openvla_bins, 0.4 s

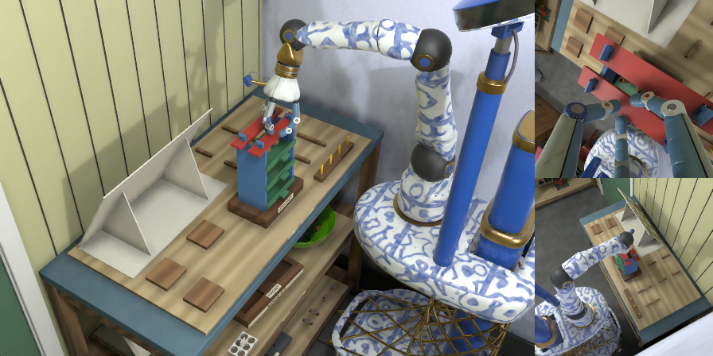R 16 -125 1656, -20 89 41, 51 -26 82, 22, tips 0 -13 142, 20 7 145, -21 7 145. Base. Camera 1290, 0 -75 -67

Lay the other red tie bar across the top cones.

128 128 128 128 128 128 74 128 115 132 142 135 133 114 135 134 128 128 128
